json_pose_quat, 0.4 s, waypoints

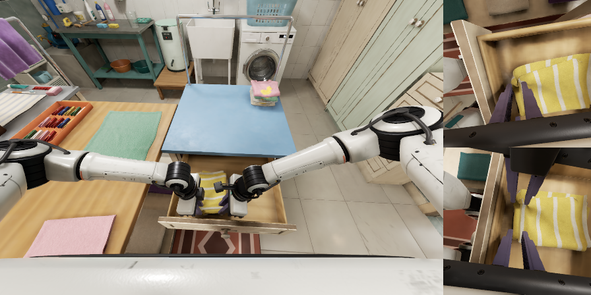R 316 -2 727, -3 35 -94, 100 -4 -5, 20. L 315 89 726, -5 -10 -99, 100 -5 -5, 21. Base. Head 0 52. Camera 145 0 1339, 61 0 -79, 0 -100 0
{"right": {"position": [0.316, -0.002, 0.727], "rotation": [0.138, -0.712, -0.680, -0.109], "gripper": 0.020}, "left": {"position": [0.315, 0.089, 0.726], "rotation": [0.019, 0.723, 0.688, -0.053], "gripper": 0.021}, "base": [0.000, 0.000, 0.000], "head": [0.001, 0.909]}

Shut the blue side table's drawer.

{"right": {"position": [0.316, -0.007, 0.764], "rotation": [0.137, -0.720, -0.671, -0.111]}, "left": {"position": [0.320, 0.094, 0.761], "rotation": [0.024, 0.735, 0.675, -0.053], "gripper": 0.024}}
